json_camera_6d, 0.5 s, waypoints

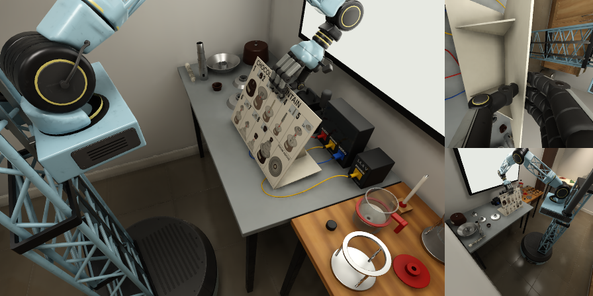R 202 -202 872, -56 70 44, -76 -23 -61, 0, tips 0 -11 175, 30 9 177, 0 9 178, -30 9 178. Base. Camera 1562, -6 -69 -72
{"arm": {"position": [0.202, -0.202, 0.872], "rotation": [0.327, 0.676, -0.660, -0.758, -0.230, -0.611], "gripper": 0.000, "thumb": [0.000, -0.011, 0.175], "index": [0.030, 0.009, 0.177], "middle": [0.000, 0.009, 0.178], "ring": [-0.030, 0.009, 0.178]}, "base": [0.000, 0.000, 0.000]}

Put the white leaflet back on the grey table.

{"arm": {"position": [0.203, -0.200, 0.873], "rotation": [0.327, 0.676, -0.660, -0.756, -0.231, -0.612], "gripper": 0.000, "thumb": [0.000, 0.008, 0.166], "index": [0.030, -0.005, 0.171], "middle": [0.000, -0.005, 0.172], "ring": [-0.030, -0.003, 0.171]}, "base": [0.000, 0.000, 0.000]}
